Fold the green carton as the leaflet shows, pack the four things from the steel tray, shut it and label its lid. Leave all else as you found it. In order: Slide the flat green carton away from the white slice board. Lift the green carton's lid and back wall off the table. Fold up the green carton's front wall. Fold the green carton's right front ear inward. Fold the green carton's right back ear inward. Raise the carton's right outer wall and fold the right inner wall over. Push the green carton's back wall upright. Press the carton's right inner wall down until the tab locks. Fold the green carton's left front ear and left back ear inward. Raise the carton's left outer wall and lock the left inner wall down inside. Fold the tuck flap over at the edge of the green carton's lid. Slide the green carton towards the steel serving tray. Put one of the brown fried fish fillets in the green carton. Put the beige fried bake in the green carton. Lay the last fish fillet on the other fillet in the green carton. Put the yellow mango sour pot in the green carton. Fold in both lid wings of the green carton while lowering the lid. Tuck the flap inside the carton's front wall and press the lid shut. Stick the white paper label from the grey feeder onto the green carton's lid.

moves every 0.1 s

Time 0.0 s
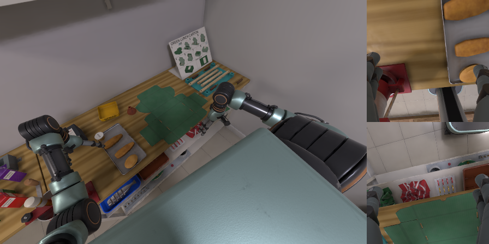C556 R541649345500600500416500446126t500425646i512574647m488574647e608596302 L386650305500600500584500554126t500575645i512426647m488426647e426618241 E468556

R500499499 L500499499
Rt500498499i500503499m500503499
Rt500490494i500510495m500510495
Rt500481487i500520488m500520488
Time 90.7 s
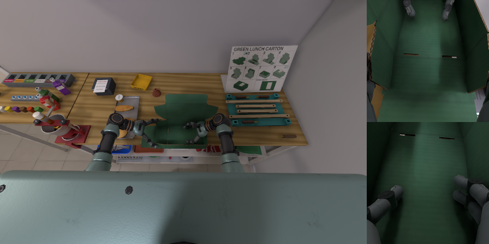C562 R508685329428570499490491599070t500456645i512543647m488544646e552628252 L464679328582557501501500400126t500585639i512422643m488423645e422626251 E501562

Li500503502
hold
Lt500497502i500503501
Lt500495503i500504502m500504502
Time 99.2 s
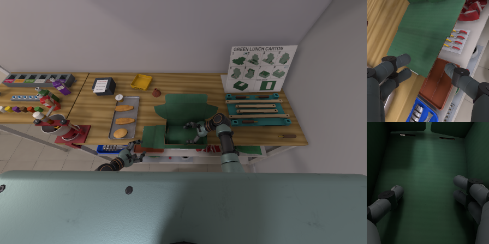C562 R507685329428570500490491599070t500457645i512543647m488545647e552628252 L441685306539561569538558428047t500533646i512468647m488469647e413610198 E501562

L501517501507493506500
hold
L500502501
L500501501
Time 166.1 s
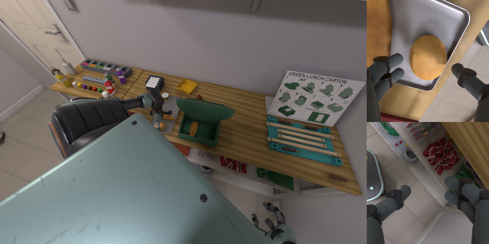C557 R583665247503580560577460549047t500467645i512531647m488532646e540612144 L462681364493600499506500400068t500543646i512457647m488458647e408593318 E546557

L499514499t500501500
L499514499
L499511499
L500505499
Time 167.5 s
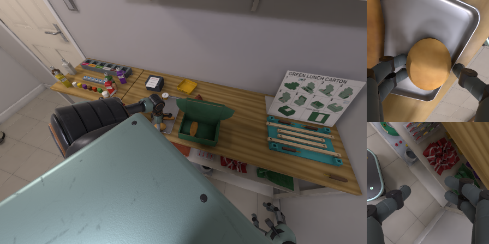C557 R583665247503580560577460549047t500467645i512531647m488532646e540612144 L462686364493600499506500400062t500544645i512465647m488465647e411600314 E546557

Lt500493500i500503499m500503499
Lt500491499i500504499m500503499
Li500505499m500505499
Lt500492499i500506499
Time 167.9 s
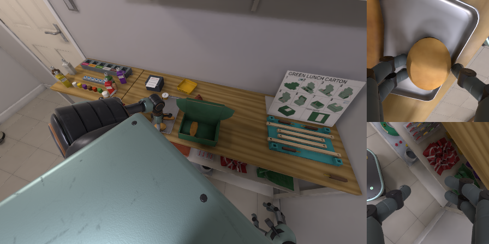C557 R583665247503580560577460549047t500467645i512531647m488532646e540612144 L462686364493600499506500400059t500542645i512465647m488466646e411600314 E546557

Lm500505499
hold
hold
Lm500504500
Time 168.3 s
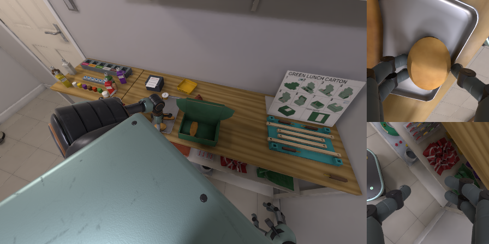C557 R583665247503580560577460549047t500467645i512531647m488532646e540612144 L462686364493600499506500400057t500541645i512467646m488468646e411600314 E546557

hold
hold
hold
hold
hold
hold
hold
hold
Lt500494500
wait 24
Li500504500
hold
hold
hold
L499500500
hold
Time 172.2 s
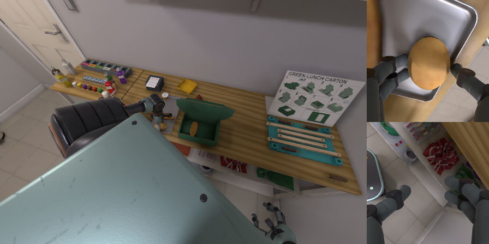C557 R583665247503580560577460549047t500467645i512531647m488532646e540612144 L462686364493600499506500400057t500541645i512467647m488468647e411600314 E546557

L500500500
L500500500i500504499
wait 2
L500497500
L500494500
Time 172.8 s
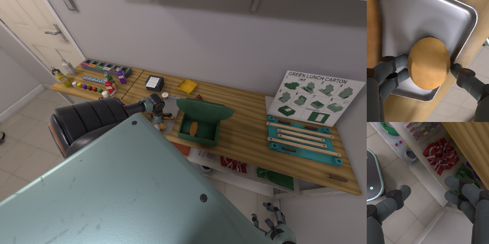C557 R583665247503580560577460549047t500467645i512531647m488532646e540612144 L462686364493600499506500400056t500541645i512467646m488468647e411600314 E546557

L500489499t500492499i500506499m500505499
L500484499m500505499
L501482499t500493499i500507499m500506499
L501482499
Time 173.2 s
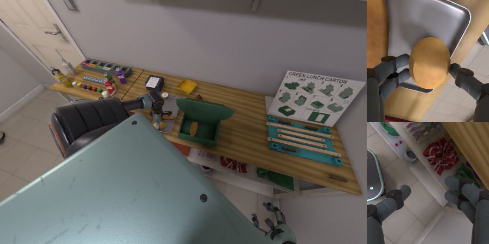C557 R583665247503580560577460549047t500467645i512531647m488532646e540612144 L462681364493600500506500400052t500538645i512468646m488469646e408594317 E546557

L500488499
hold
hold
L506487496500507498500
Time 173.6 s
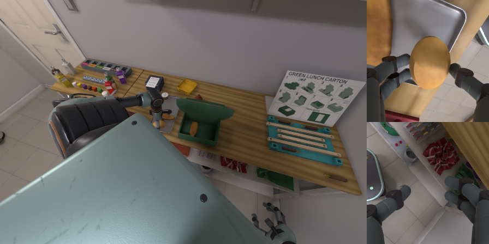C557 R583665247503580560577460549047t500467645i512531647m488532646e540612144 L462678364493600500506500400052t500538645i512469646m488470646e407590320 E546557

L513477493500513496500
L517475491501517495500
L519481490501518495500
L521483489501519496500
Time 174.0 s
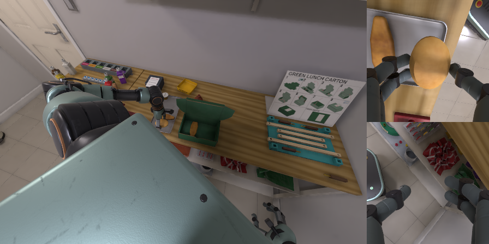C557 R583665247503580560577460549047t500467645i512531647m488532646e540612144 L468669361499600502483502401051t500538645i512469646m488470646e405577326 E546557

L522485489501518496500
L523486489501518497500
L524487490502519497500
L525489490502518497500
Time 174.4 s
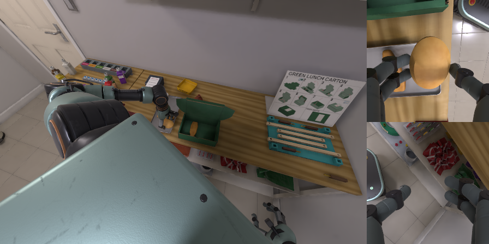C557 R583665247503580560577460549047t500467645i512531647m488532646e540612144 L478664357504600503458505409051t500538645i512469646m488471646e406581325 E546557

L526490490502518498500
L527491489502519498500
L528492490502519499500
L528493490503519500500
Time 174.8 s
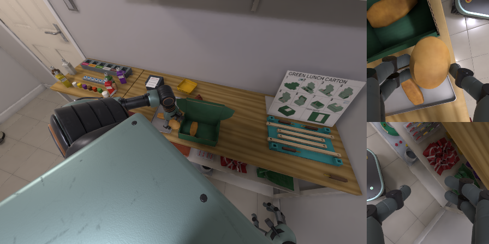C557 R583665247503580560577460549047t500467645i512531647m488532646e540612144 L489660353508600504435508424051t500538645i512469646m488471646e412598318 E546557

L529495491503518500500
L529496491503519500500
L529497492502519501500
L529498492502519501500
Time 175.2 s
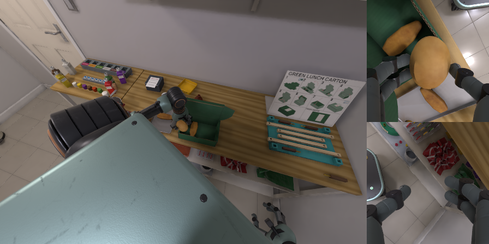C557 R583665247503580560577460549047t500467645i512531647m488532646e540612144 L501659350509599505417511445051t500538645i512469646m488471646e429617308 E546557

L529499493502518501500
L528500494503518502500
L529501495503519502500
L529502496502519502500
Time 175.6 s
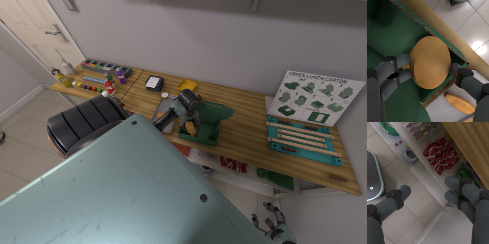C557 R583665247503580560577460549047t500467645i512531647m488532646e540612144 L513659348508599506405510469051t500538645i512469646m488471646e449627298 E546557

L529502496502519502500
L528504497502519503500
L528505498502519503500
L527505499501518504500
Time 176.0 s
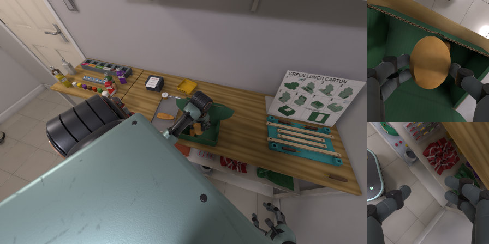C557 R583665247503580560577460549047t500467645i512531647m488532646e539612144 L525661347506600506400506496051t500538645i512469646m488471646e468630291 E546557

L526507500501518504500
L525512500501518504500
L521519500501515503500
L512528500501509501500
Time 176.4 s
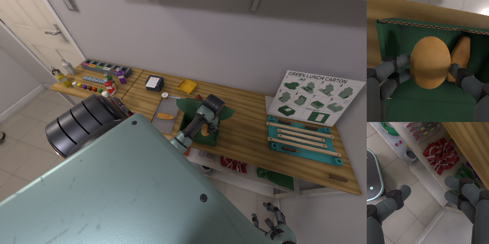C557 R583665247503580560577460549047t500467645i512531647m488532646e539612144 L536667347502600506402500521051t500538645i512469646m488471646e481628289 E546557

L503535500
L499538500
L498534500500500500500
L499527500
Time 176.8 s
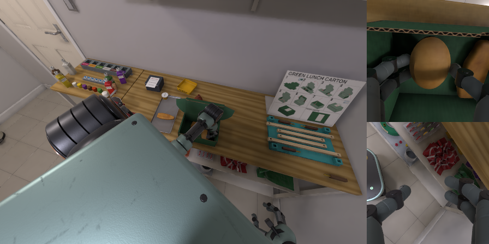C557 R583665247503580560577460549047t500467645i512531647m488532646e540612144 L537682347501600507403500524051t500538645i512469646m488471646e480629288 E546557

L499518500
L499508499
hold
hold
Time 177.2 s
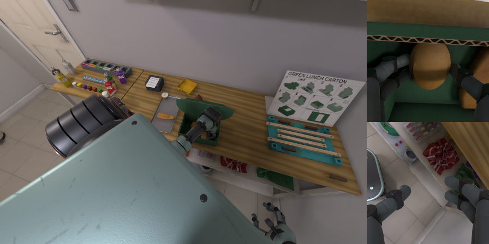C557 R583665247503580560577460549047t500467645i512531647m488532646e540612145 L537686348501600507403500524051t500538645i512469646m488470646e480629288 E546557

L499502499
hold
hold
Lt500496500i500504500m500503500
Lt500499500i500501500m500501500
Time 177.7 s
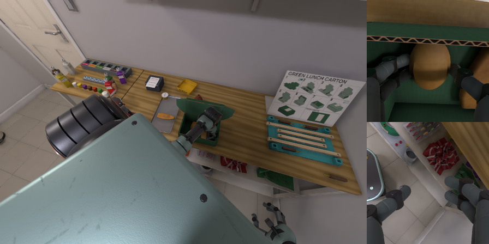C557 R583665247503580560577460549047t500467645i512531647m488532646e540612145 L537686348501600507403500524051t500537645i512469646m488470646e480629288 E546557

Lt500501500i500499500m500499500
Lt500502500i500498500m500498500
Lt500503500i500497500m500497500
Lt500504500i500496500m500496500
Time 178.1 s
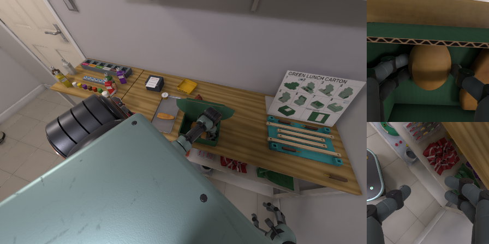C557 R583665247503580560577460549047t500467645i512531647m488532646e540612144 L537687347502600507403500524055t500539645i512467647m488468647e480629288 E546557

L500499499t500507500i500490500m500490500
Lt500505501i500488500
Lt500502501i500488500
Lt500498501
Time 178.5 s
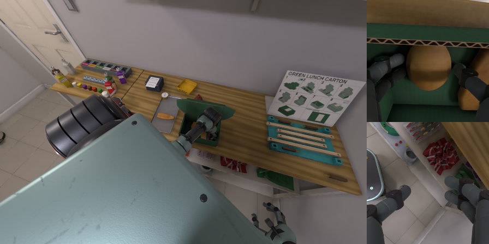C557 R583665247503580560577460549047t500467645i512531647m488532646e539612144 L537687347502600507403500524070t500545645i512458647m488459647e480629288 E546557

Li500495500m500499500
Lt500498500i500498500
L499496500i500503500
L499484499i500504500
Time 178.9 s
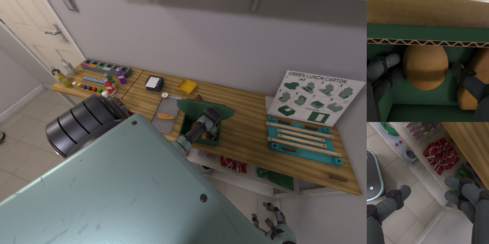C557 R583665247503580560577460549047t500467645i512531647m488532646e539612144 L537686347502600507403500524069t500543646i512454647m488459647e480629288 E546557

L498470499i500504500
L496457499i500503500
L491451501500498500500
L475460503501494500500
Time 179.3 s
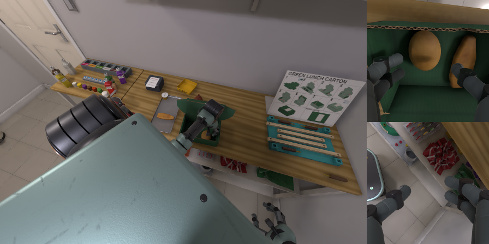C557 R583665247503580560577460549047t500467645i512531647m488532646e539612144 L536670347502600507403500523067t500542646i512458647m488459647e480629288 E546557

L458473505502490501500
L447484507502487501500
L444490509501485500500
L443493510501484500500t500496500i500503500m500503500
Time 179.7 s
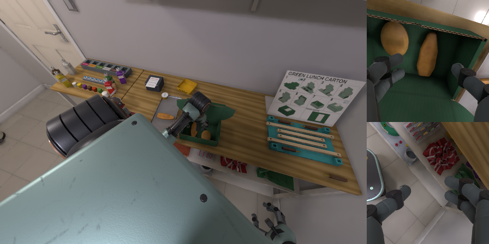C557 R583665247503580560577460549047t500467645i512531647m488532646e539612144 L516662350500600510400499506067t500542646i512458647m488459647e460629294 E546557

L444494511502484501500t500498500i500502500m500502500
L447495512502483501500t500497500i500503500m500503500
L448496514502481501500t500501500i500501500m500501500
L452497515502480501500
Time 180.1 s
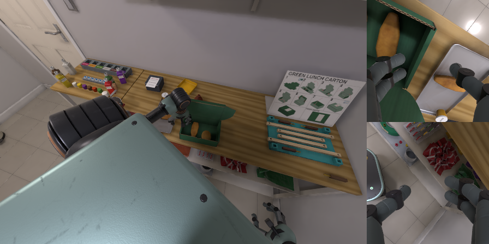C557 R583665247503580560577460549047t500467645i512531647m488532646e540612144 L494660355496599512402498481062t500540646i512461647m488461647e429617307 E546557

L457498515502480501500t500501500m500499500
L462499516502480500500
L467501517502481501500
L473502518502481501500
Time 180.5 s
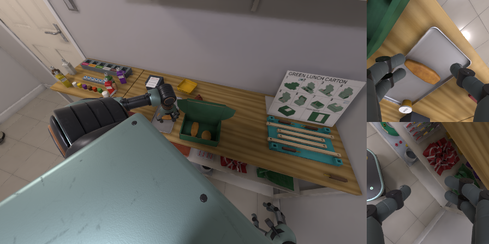C557 R583665247503580560577460549047t500467645i512531647m488532646e540612144 L477660362491599513411498454063t500541646i512461647m488460647e411594320 E546557

L478503518502481501500
L483504519503481502500
L487505519503481502500
L492506519503480502500
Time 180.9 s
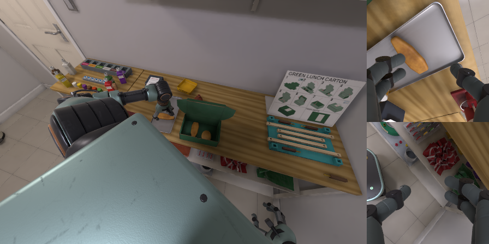C557 R583665247503580560577460549047t500467645i512531647m488532646e540612144 L469662370485598513428499431063t500541646i512461647m488460647e410590323 E546557

L496506519502481502500
L501507519502481502500
L505508520503481503500
L510509520503481503500
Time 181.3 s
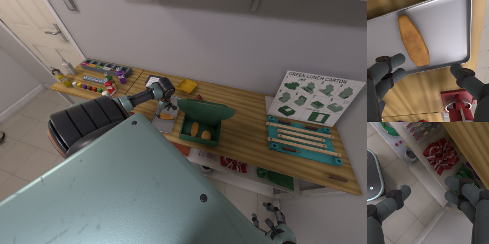C557 R583665247503580560577460549047t500467645i512531647m488532646e540612144 L469666378479597511450499413063t500541646i512461647m488460647e421603321 E546557

L512508518503483503500
L508504511502489502500
L503500503
hold
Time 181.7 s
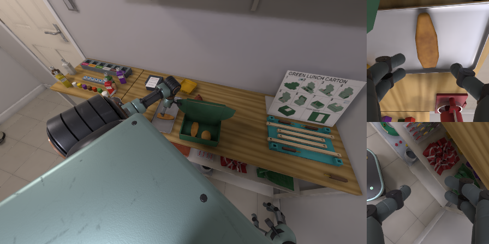C557 R583665247503580560577460549047t500467645i512531647m488532646e539612144 L472668383474596509465499406063t500541646i512461647m488460647e431610321 E546557

hold
hold
L494516503
L489532505500499500500
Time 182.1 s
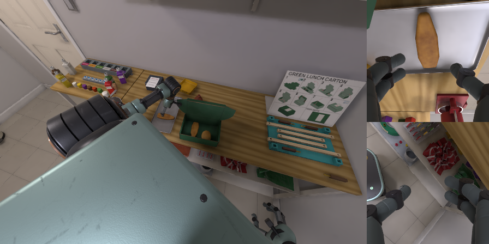C557 R583665247503580560577460549047t500467645i512531647m488532646e540612144 L471670384474596509465500406063t500541646i512461647m488460647e432611321 E546557

L488533504
L491525503501499500500
L493520502
L494518501
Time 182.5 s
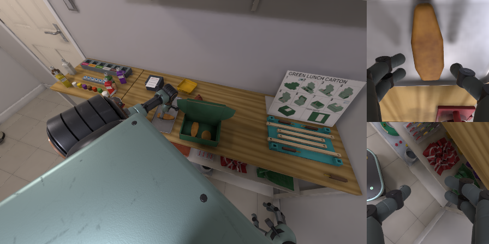C557 R583665247503580560577460549047t500467645i512531647m488532646e540612144 L467683386474596509467500406063t500541646i512461647m488460647e434614318 E546557

L497511500
hold
hold
Lt500496500i500504500m500504500
Lt500495500i500505500m500505500
